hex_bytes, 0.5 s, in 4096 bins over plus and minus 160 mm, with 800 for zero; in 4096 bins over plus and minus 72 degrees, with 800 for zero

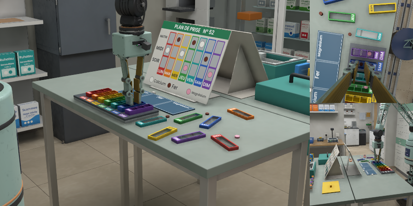R -83 486 1611, 0 100 0, -79 0 -61, 23. Base. Camera 546, 0 30 95, 100 1 0

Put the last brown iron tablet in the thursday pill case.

A6A692715803803A3CD7A800800800
